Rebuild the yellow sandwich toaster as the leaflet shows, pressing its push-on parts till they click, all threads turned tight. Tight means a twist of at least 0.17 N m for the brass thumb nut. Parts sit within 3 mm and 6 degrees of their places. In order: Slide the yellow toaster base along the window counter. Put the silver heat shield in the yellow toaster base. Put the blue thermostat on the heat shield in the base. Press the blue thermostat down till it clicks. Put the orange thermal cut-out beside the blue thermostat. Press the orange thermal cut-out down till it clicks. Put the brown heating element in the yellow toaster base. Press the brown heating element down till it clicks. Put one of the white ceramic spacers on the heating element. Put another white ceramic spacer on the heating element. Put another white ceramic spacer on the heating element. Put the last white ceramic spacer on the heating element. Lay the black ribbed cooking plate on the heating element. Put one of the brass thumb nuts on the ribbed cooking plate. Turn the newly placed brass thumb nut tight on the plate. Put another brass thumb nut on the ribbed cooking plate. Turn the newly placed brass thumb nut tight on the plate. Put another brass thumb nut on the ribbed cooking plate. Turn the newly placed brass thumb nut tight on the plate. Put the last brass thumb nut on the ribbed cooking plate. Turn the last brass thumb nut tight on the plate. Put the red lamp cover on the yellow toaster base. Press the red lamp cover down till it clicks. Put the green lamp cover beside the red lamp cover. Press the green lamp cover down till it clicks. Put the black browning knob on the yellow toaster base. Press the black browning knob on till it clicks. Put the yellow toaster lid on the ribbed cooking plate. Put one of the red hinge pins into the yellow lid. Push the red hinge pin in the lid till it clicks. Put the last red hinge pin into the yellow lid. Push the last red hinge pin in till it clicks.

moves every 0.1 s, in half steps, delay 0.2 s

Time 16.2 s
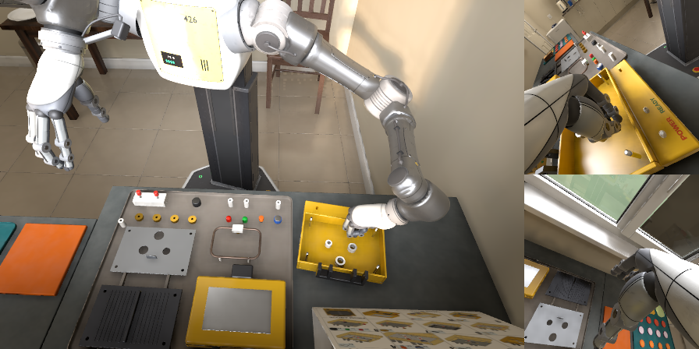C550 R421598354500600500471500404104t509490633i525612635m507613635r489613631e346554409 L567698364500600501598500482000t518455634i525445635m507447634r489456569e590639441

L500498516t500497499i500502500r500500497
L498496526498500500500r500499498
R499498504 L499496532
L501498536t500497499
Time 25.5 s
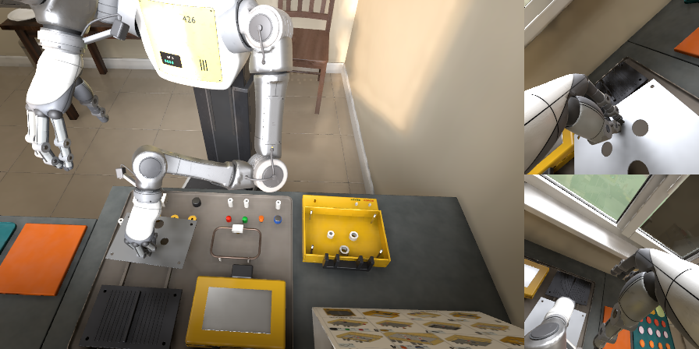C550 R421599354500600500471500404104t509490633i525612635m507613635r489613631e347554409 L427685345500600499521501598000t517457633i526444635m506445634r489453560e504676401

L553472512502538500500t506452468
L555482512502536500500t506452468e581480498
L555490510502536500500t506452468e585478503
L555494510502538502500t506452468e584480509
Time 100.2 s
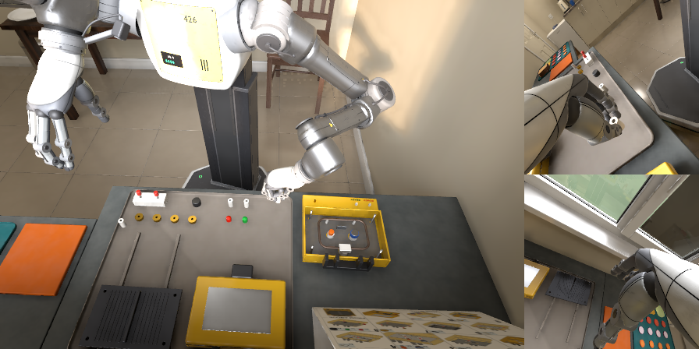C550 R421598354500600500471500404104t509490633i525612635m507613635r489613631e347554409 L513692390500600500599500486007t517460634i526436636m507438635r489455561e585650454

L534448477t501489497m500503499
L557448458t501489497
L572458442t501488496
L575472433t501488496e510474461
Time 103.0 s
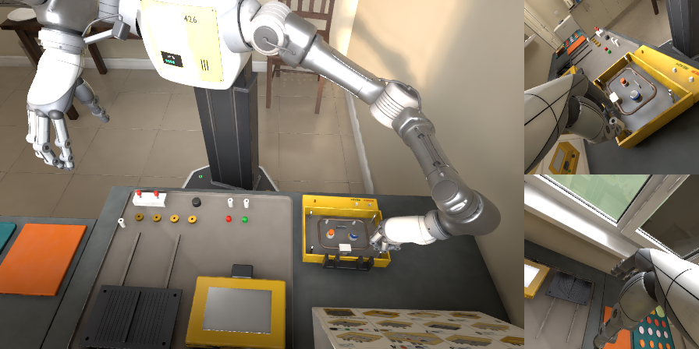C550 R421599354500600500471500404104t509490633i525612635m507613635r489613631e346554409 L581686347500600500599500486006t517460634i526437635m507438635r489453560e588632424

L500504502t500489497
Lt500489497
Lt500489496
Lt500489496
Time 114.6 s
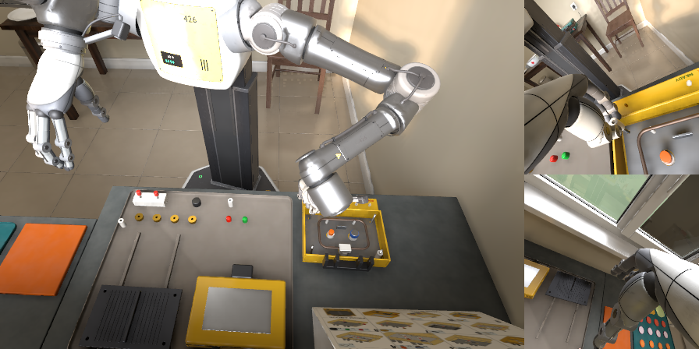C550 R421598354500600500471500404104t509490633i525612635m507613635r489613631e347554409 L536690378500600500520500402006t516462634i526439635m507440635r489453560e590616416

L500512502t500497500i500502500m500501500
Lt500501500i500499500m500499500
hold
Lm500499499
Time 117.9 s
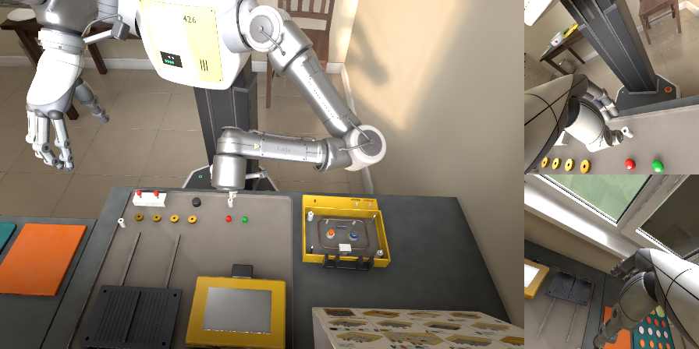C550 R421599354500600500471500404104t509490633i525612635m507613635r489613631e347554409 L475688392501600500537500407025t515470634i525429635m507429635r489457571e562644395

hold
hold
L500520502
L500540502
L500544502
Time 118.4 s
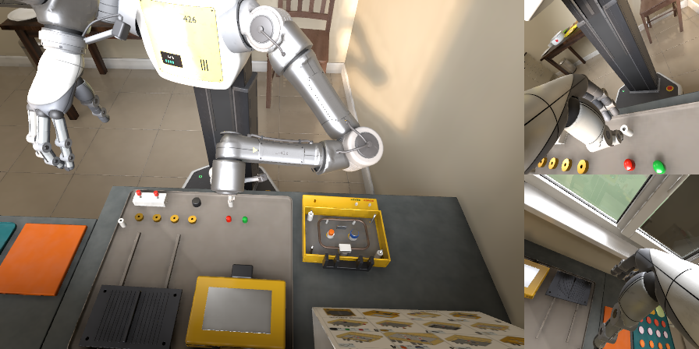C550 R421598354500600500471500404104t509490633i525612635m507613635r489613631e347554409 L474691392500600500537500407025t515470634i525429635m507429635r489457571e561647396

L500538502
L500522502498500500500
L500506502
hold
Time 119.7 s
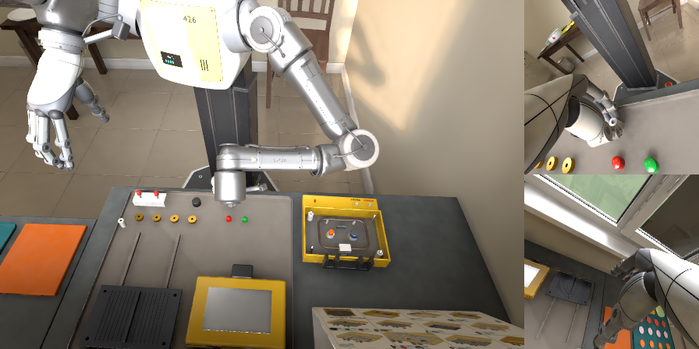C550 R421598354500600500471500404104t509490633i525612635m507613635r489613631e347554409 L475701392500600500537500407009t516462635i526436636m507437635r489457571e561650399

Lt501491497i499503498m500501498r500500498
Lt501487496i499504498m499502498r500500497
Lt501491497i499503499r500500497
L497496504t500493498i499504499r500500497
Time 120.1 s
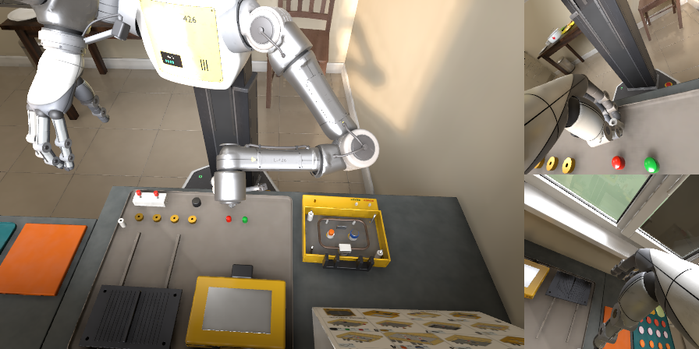C550 R421599354500600500471500404104t509490633i525612635m507613635r489613631e347554409 L475701392500600500537500407008t516462634i526437635m507438635r489457571e561650399

L498482502t500494498i499505499r500500497e496500497
L500466502t500494498r500500497
L500458502t500493498r500499497
L500460502
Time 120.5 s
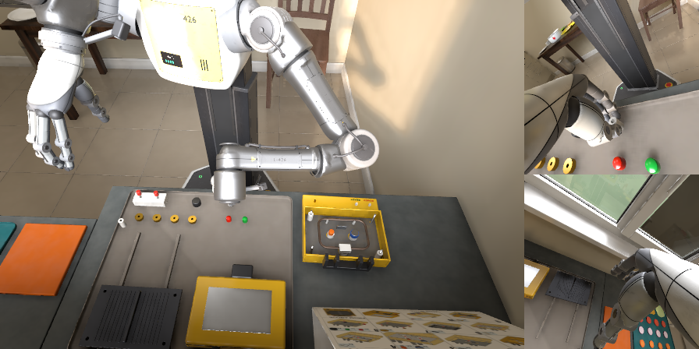C550 R421598354500600500471500404104t509490633i525612635m507613635r489613631e347554409 L475698392500600500537500407007t517461634i526437635m506438635r489457566e561649398

L500476502t500492498r500499497
Lt500493498
Lt500493498r500499498
L498498502t500493498
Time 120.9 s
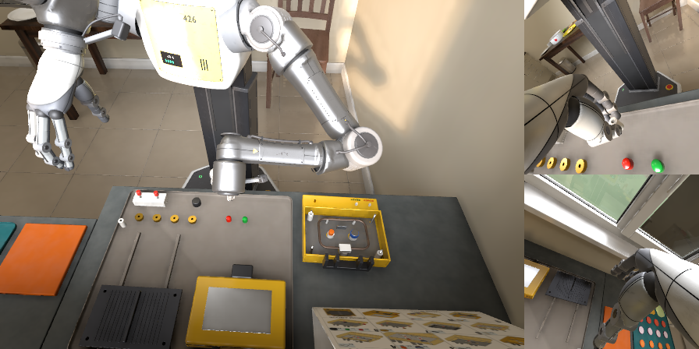C550 R421599354500600500471500404104t509490633i525612635m507613635r489613631e347554409 L475692392500600499537500407007t517461634i526437636m506438635r489456563e561647397

L500494502t500493498r500499499
L504476499t500493498r500499499
L513458492t500493498
L536446477500496500500t499493498
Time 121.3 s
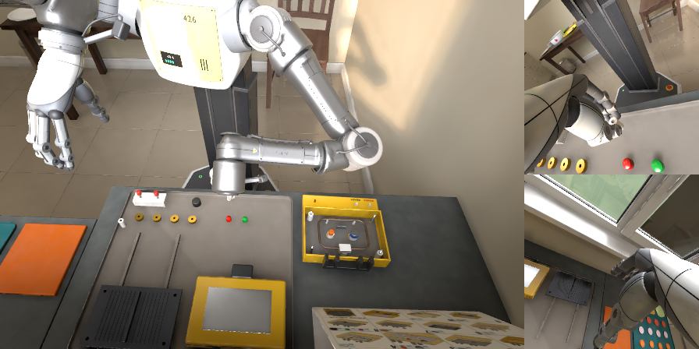C550 R421599354500600500471500404104t509490633i525612635m507613635r489613631e347554409 L475691392500600500537500407007t517461634i526437636m506438635r489454561e561647396

L561446461500492500500t499492498i499505498
L579458449500490500500t500491497i499506498m500504499
L586474442500488500500t500490497
L588488441500486498500t500490496
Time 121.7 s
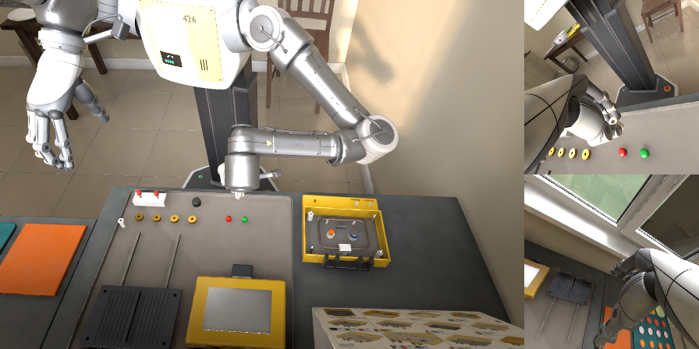C550 R421599354500600500471500404104t509490633i525612635m507613635r489613631e347554409 L484681385500600499540499409007t517461634i525437635m506438635r489454560e568637396

L588496441500486498500t499490497m500504498
L588500441500488498500t499490497
L590500441500490498500t499490497
L590498441498490498500t499490497
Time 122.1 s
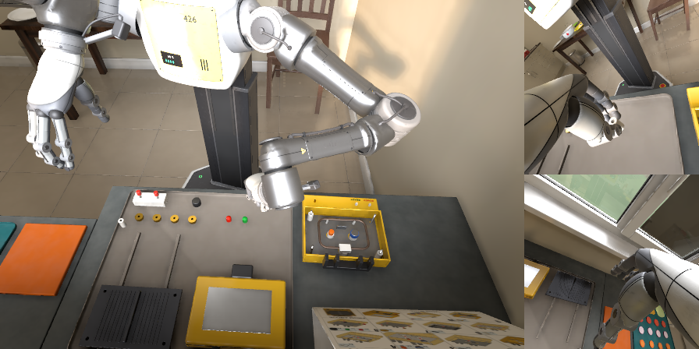C550 R421598354500600500471500404104t509490633i525612635m507613635r489613631e347554409 L504678371499600500549500413006t517460634i526437635m506438635r489454560e579626402

L590500441498490498500t499490497
L588506441498490498500t499490497
L579514445500492498500t499490497
L559524460498494498500t499490497
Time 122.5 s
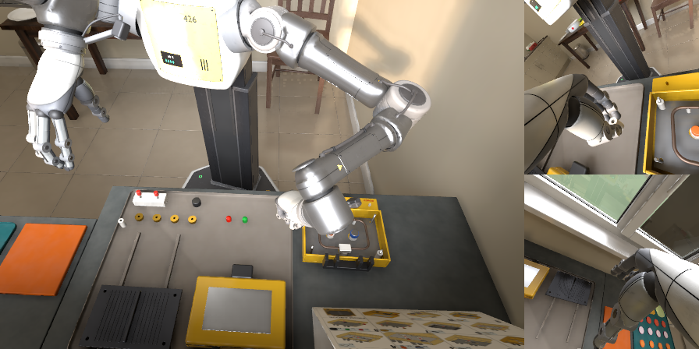C550 R421598354500600500471500404104t509490633i525612635m507613635r489613631e347554409 L523679358499600500556500417006t517460634i526437635m506438635r489454560e583620405

L534532479498496498500t499490497
L513524494t499490497
L502508500t499490497
Lt499490497
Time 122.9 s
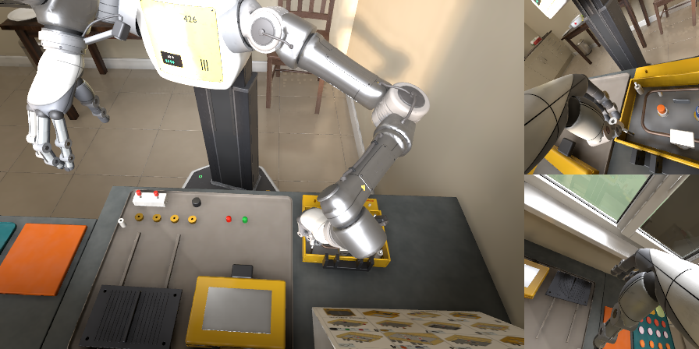C550 R421599354500600500471500404104t509490633i525612635m507613635r489613631e346554409 L535685350500600500560501420006t517460634i526437635m506438635r489454560e582621405

Lt498490497
Lt498490497
L498500502t498490497
L498502502t498490497
L498504502t498490497
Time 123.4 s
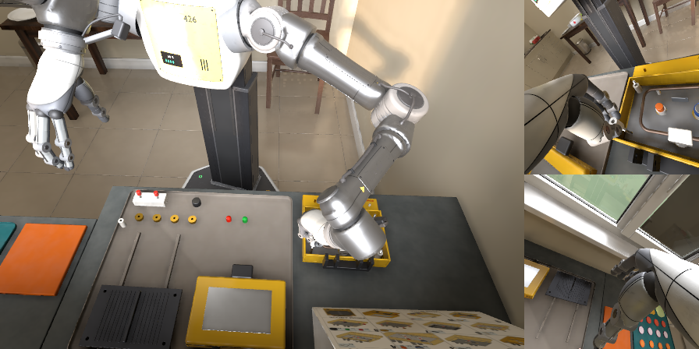C550 R421598354500600500471500404104t509490633i525612635m507613635r489613631e347554409 L535685350500600500559500420006t517460634i526437635m506438635r489454560e582621405

Lt498490497
L500502502t498490497
L500504502t498490497i499506498
L497504504t498490497
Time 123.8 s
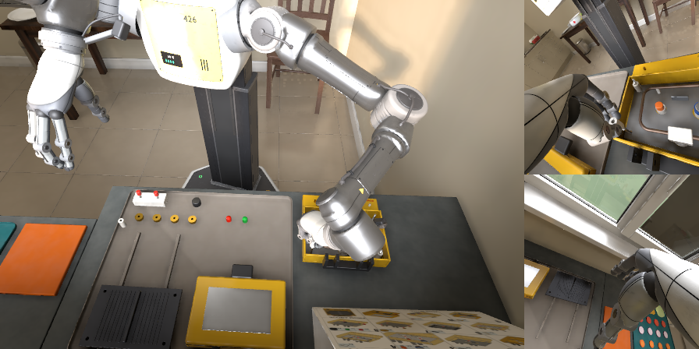C550 R421599354500600500471500404104t509490633i525612635m507613635r489613631e347554409 L534686350500600500559500420006t517460634i526437635m506438635r489454560e582622404

L497504504t498490497
Lt498490497
Lt498490497
Lt498490497
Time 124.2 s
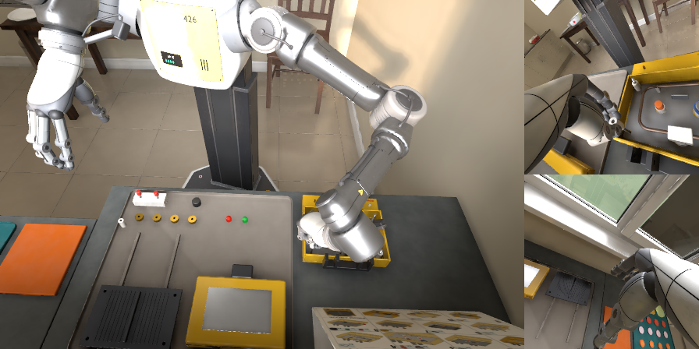C550 R421599354500600500471500404104t509490633i525612635m507613635r489613631e347554409 L534687350500600500559500420006t517460634i526437635m506438635r489454560e582623404

Lt498490497
L500500502t498490497
L500508502t497490497
L500516502t497490497
L500520502t497490497
L499518504t498493498i499505499m500503499
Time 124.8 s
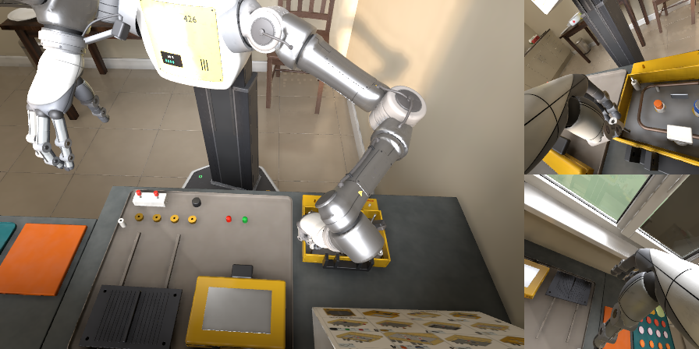C550 R421598354500600500471500404104t509490633i525612635m507613635r489613631e347554409 L535689350500600500559500420006t517460634i526437635m506438635r489454560e581623404

L497510504t499498499i500502499m500501499
Lt500501500i500499500m500499500
hold
Li500499500m500499500
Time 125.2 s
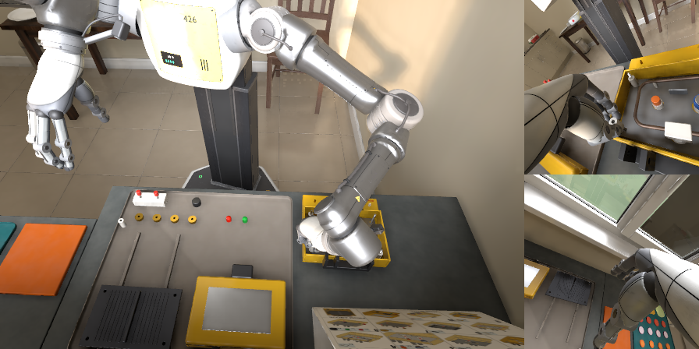C550 R421599354500600500471500404104t509490633i525612635m507613635r489613631e347554409 L534693350500600500559500420008t516462635i526437635m506438635r489454560e581626404

L500498502t500501500i500499500m500499500
Lt500503500i500497500m500497500
Lt499506500i500494500m500494500r500501503
Li500496500m500495500r500502506
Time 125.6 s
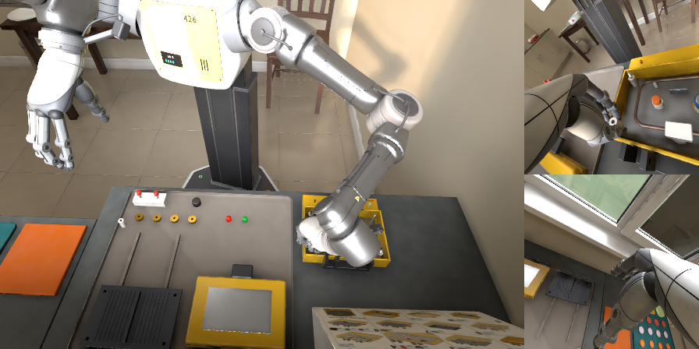C550 R421598354500600500471500404104t509490633i525612635m507613635r489613631e347554409 L535693350500600500559500420011t516463635i526436636m506436635r489454560e581626404

Lt500503500r500503507
Lr500501506
Lr500500505
Lr500500503
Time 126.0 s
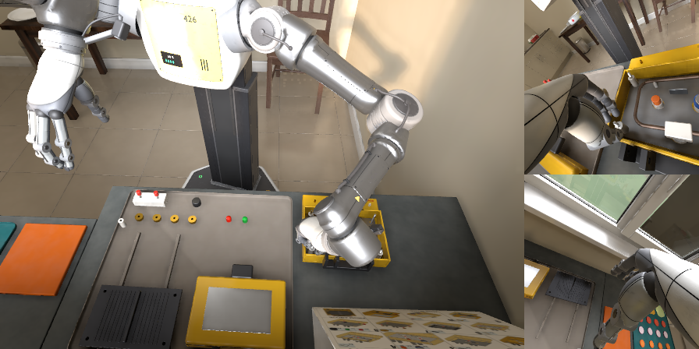C550 R421598354500600500471500404104t509490633i525612635m507613635r489613631e347554409 L535693350500600500559500420020t516468634i526431635m506431635r489456566e581626404

Lr500500502
hold
L497494504
L495474503
L487454504500498500500
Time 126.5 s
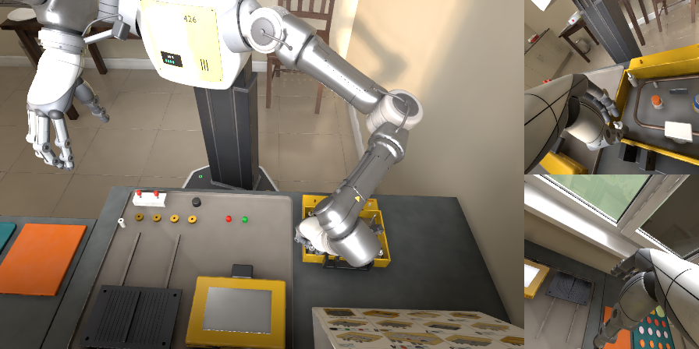C550 R421598354500600500471500404104t509490633i525612635m507613635r489613631e347554409 L535693350500600500559500420021t516468634i526431635m506431635r489456571e581626404

L458442508500490500500
L427442513500482500500t500501500i499499500m500498500
L404456518500474500500t500502500i499498500
L394474518500470500500
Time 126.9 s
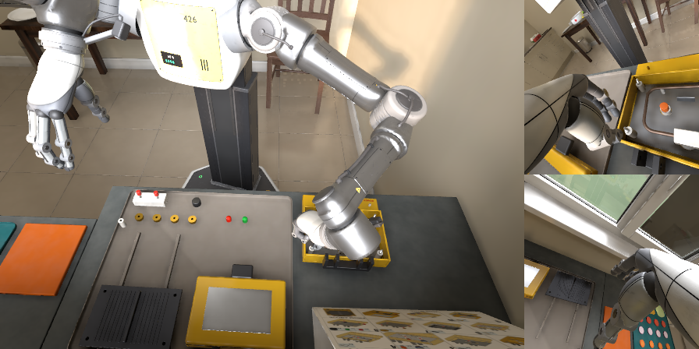C550 R421599354500600500471500404104t509490633i525612635m507613635r489613631e347554409 L531685350500600500562499421021t515468634i526431635m506431635r489456571e582622404

L390488518500466502500i500499500
L390494520500464502500
L388496519500464502500
L388498519500466502500
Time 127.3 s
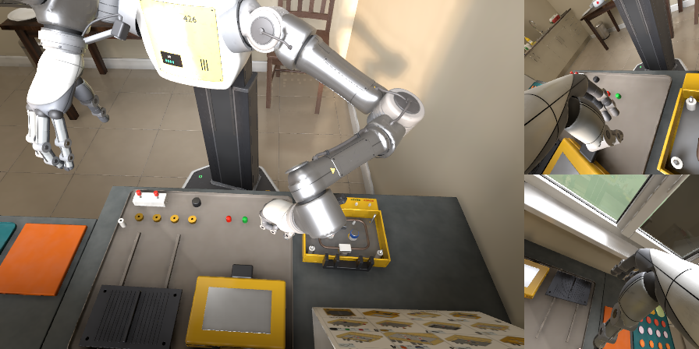C550 R421599354500600500471500404104t509490633i525612635m507613635r489613631e347554409 L506679354501600500579499439024t515470634i525429635m506429635r489456571e579626402

L388498521499466504500
L388498521499464504500
L386498519498464502500
L386500519498464502500
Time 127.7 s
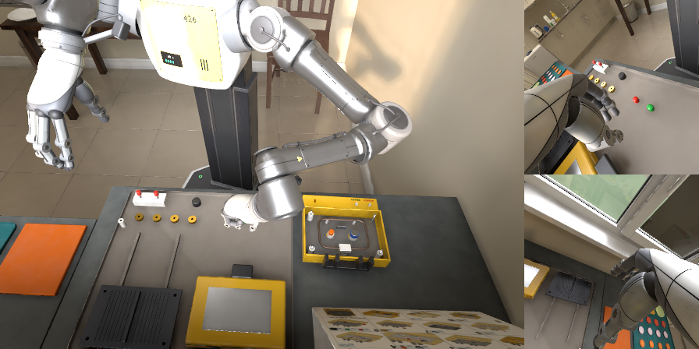C550 R421599354500600500471500404104t509490633i525612635m507613635r489613631e347554409 L483678358501600500592499461024t515470634i525429635m506429635r489456571e572634398

L386498519498464502500
L388498521500464502500e423564476
L386498521500464502500e412568479
L386500521498466502500e404566481
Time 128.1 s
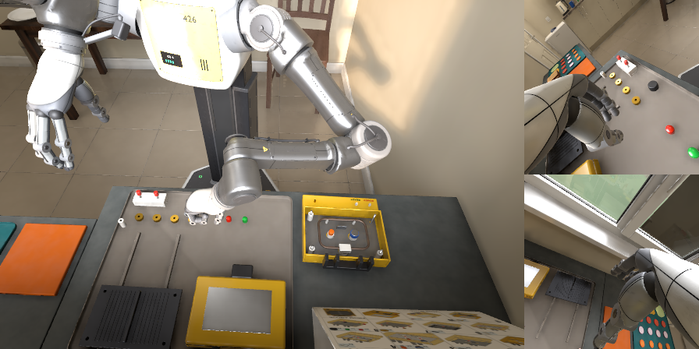C550 R421599354500600500471500404104t509490633i525612635m507613635r489613631e347554409 L462678361502600500599498483024t515470634i525429635m506429635r489456571e562642393

L388498519498466502500e395560484
L388498521498464502500
L386500521498464500500
L386500521498464500500
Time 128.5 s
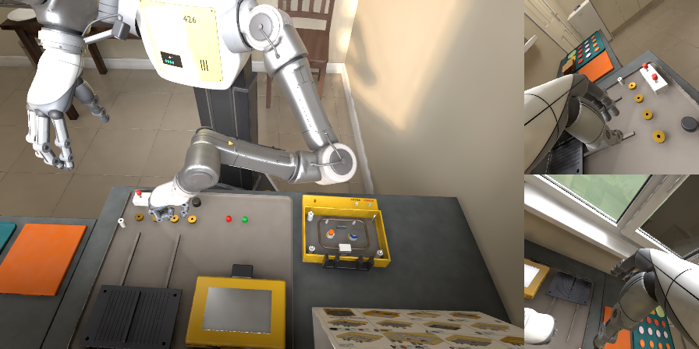C550 R421598354500600500471500404104t509490633i525612635m507613635r489613631e347554409 L439678365501600501600499509024t515470634i525429635m506429635r489456571e542655389

L388506519498466502500
L390514520498466502500
L396528521498470500500
L404540518498474500500
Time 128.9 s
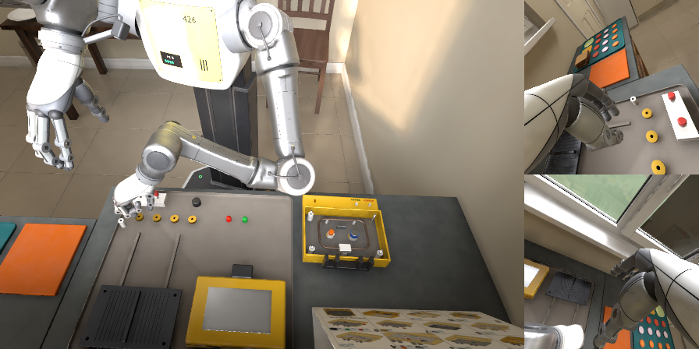C550 R421599354500600500471500404104t509490633i525612635m507613635r489613631e347554409 L415679369501600501594499534024t515470634i525429635m506429635r489456571e517664388

L435548512498482500500
L466548509
L489532504498498502500
hold
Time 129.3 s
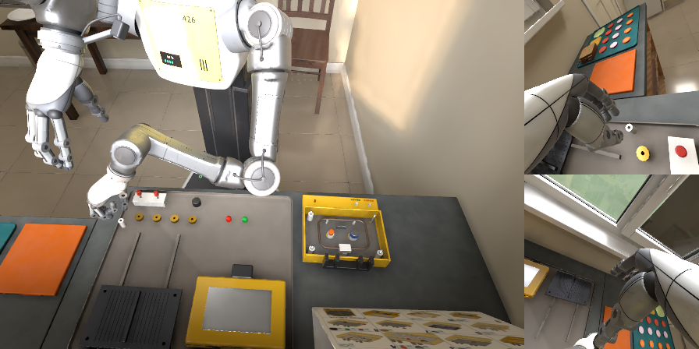C550 R420598354500600500471500404104t509490633i525612635m507613635r489613631e347554409 L395688372502600501585498552024t515470634i525429636m506429635r489456571e497671394

L502500502
hold
hold
hold
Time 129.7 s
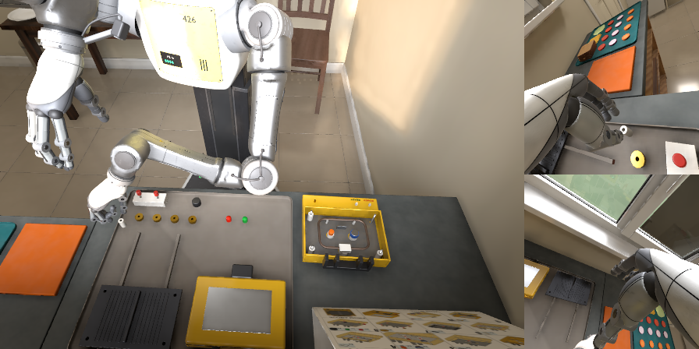C550 R421598354500600500471500404104t509490633i525612635m507613635r489613631e347554409 L394691373501600500585499552024t515470634i525429636m506429635r489456571e497671395

hold
L502500500
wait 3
L502518500
L504540501498498502500
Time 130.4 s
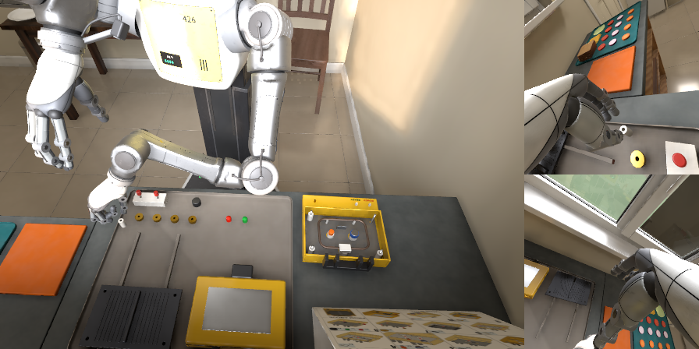C550 R421598354500600500471500404104t509490633i525612635m507613635r489613631e347554409 L394691373501600500585499552024t515470634i525429636m506429635r489456571e497671395

L504546501
L502538502
L502522502
hold
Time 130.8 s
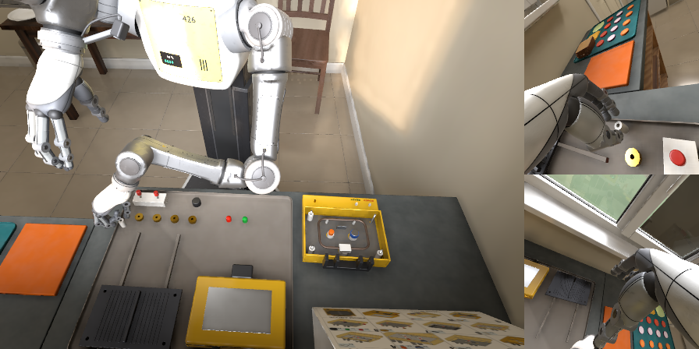C550 R421598354500600500471500404104t509490633i525612635m507613635r489613631e347554409 L395699372500600500585500553024t515470634i525429636m506429635r489456571e500674399

hold
L500498502t500498500i500502500m500501500
Lt501494500i500505500m500504500
Li500505500
Lt501495500i500506500m500504500
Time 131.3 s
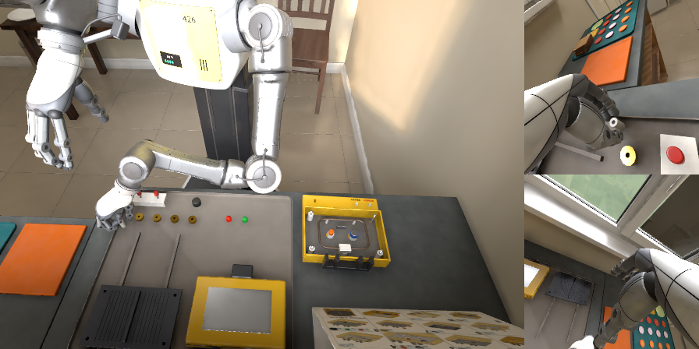C550 R421598354500600500471500404104t509490633i525612635m507613635r489613631e347554409 L395701372500600500585500553023t515469634i525430636m506430635r489456571e500675399

Lt501495500i500506500m500504500
Li500506500m500504500
Lt500500499i500501499m500505500
Lt500501499i500500499m500505500
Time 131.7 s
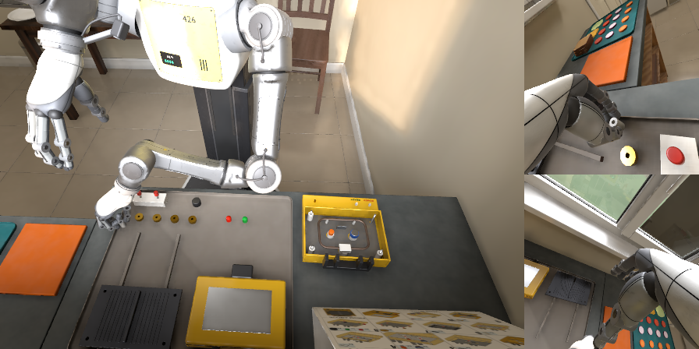C550 R421598354500600500471500404104t509490633i525612635m507613635r489613631e347554409 L395701372500600500585500553012t516463635i526436636m506434635r489456571e500675399

Lm500505500
Lm500505500
Lt500495499i499502499m500500499
Lt501493499r500500497
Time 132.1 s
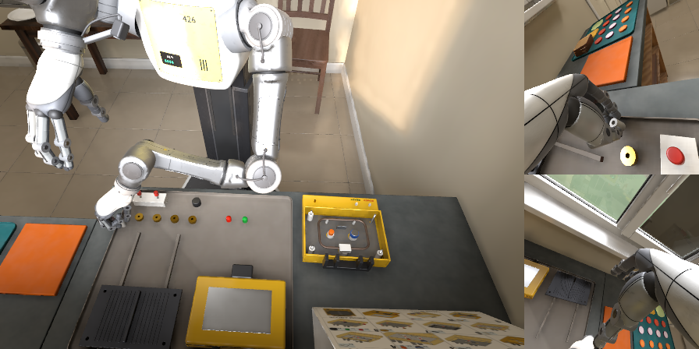C550 R421599354500600500471500404104t509490633i525612635m507613635r489613631e347554409 L395701372500600500585500553010t516465634i526436635m506440636r489456571e500675399

L502496502
L502482502i500503499m500502499r500500497
L500466500t500495498i499505499m500503499r500500497
L500458500t500494498r500500497
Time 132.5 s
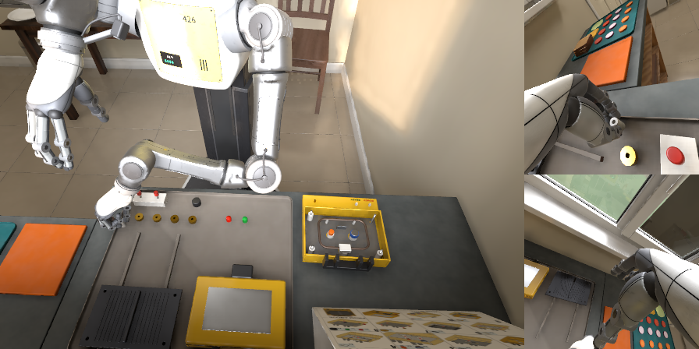C550 R421599354500600500471500404104t509490633i525612635m507613635r489613631e347554409 L395700373500600500585500553008t516462634i525436635m506439635r489456568e500674399

L500460502t500494498i499505499m500503499r500500497
L502476502t500493498r500499497
L500490502
Lt500493498r500499497
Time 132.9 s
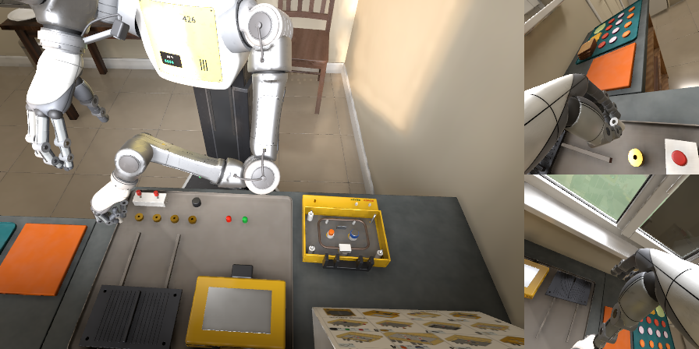C550 R421598354500600500471500404104t509490633i525612635m507613635r489613631e347554409 L395693372500600499585500553008t516462634i525436636m506440635r489456565e499673397

Lt500493498r500499498
L502494502t500493498m500502499r500499498
L508476501t500493498i499505498r500499499
L520458501500498500500t500493498
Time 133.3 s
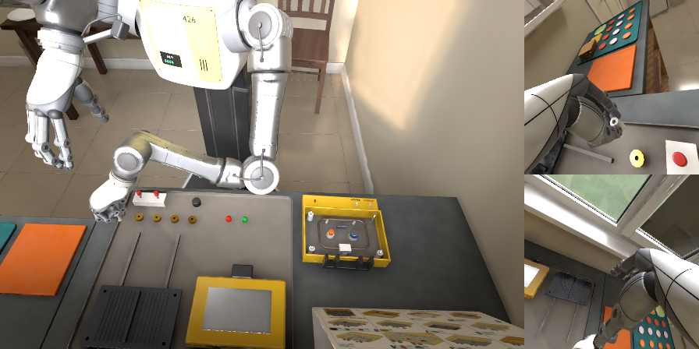C550 R421598354500600500471500404104t509490633i525612635m507613635r489613631e347554409 L395692372500600500585500553007t516462634i526437636m507441635r489455562e498672396

L547448499500492500500t500493498
L576448495500488500500t500493498
L595458490500484500500t500493498
L604472483500482498500t500491497i499506498
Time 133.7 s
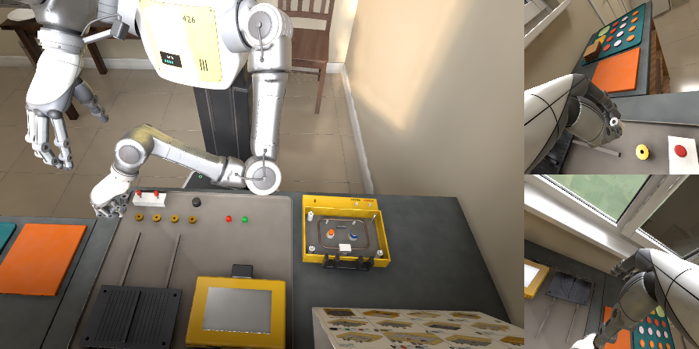C550 R421599354500600500471500404104t509490633i525612635m507613635r489613631e347554409 L400685372500600499584501555007t516462634i526437635m507441635r489454561e500671395

L606486480502482498500t500490497m500503499
L607494478502482498500t500490497e587496515
L609500476500480498500t500490497i499507498r500499499
L609500478500480498500t500490497
